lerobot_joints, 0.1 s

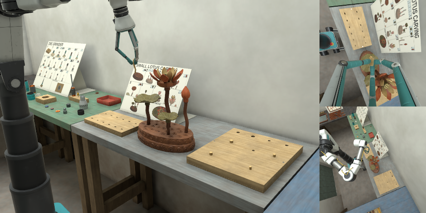R joints 95 61 -92 121 -100 82 -79, 465 -196 344, 27 3 -96, 74 -65 18, 1, tips 0 -13 198, 4 1 200, -4 1 200. Torso joints 487. Base. Camera -303 -1208 543, 63 71 -31, 74 -68 -4
{"j1.pos": 94.8, "j2.pos": 61.1, "j3.pos": -91.7, "j4.pos": 120.8, "j5.pos": -99.6, "j6.pos": 81.7, "j7.pos": -79.2, "grip.pos": 1, "thumb_x.pos": 0.0, "thumb_y.pos": -12.9, "thumb_z.pos": 198.0, "index_x.pos": 3.9, "index_y.pos": 1.2, "index_z.pos": 199.8, "middle_x.pos": -3.9, "middle_y.pos": 1.0, "middle_z.pos": 199.7, "t1.pos": 486.6, "forward.pos": 0.0, "left.pos": 0.0, "turn_left.pos": 0.0}

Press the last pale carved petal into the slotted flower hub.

{"j1.pos": 100.9, "j2.pos": 70.6, "j3.pos": -91.5, "j4.pos": 119.5, "j5.pos": -95.3, "j6.pos": 82.9, "j7.pos": -111.4, "grip.pos": 7, "thumb_x.pos": 0.0, "thumb_y.pos": -1.5, "thumb_z.pos": 194.0, "index_x.pos": -15.6, "index_y.pos": -9.4, "index_z.pos": 190.2, "middle_x.pos": 15.1, "middle_y.pos": -8.4, "middle_z.pos": 190.3, "t1.pos": 485.8, "forward.pos": 0.0, "left.pos": 0.0, "turn_left.pos": 0.0}
